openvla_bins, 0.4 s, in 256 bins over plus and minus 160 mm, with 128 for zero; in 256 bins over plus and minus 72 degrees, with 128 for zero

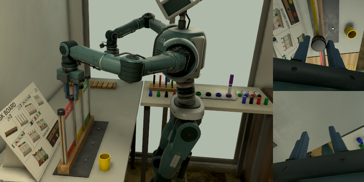R -158 -146 1812, -3 93 37, 42 -33 85, 44. L -277 24 1212, -4 93 37, 90 19 -39, 36. Base. Camera 763, 3 -93 -37

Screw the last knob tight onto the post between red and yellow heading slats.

128 128 128 128 128 128 102 128 128 128 131 44 94 84 128 128 128
